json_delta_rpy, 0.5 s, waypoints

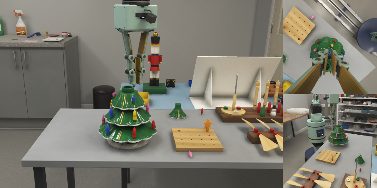R 633 -103 268, 0 0 -100, -94 35 0, 11. Base. Camera -134 -677 513, 78 55 -30, 58 -81 1

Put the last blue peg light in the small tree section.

{"arm": {"position": {"x": 1.1, "y": 2.5, "z": -38.7}, "rotation": {"roll": 0.0, "pitch": -0.1, "yaw": 0.0}, "grip": 0.00}, "base": {"forward": 0.0, "left": 0.1, "turn_left": 0.0}}
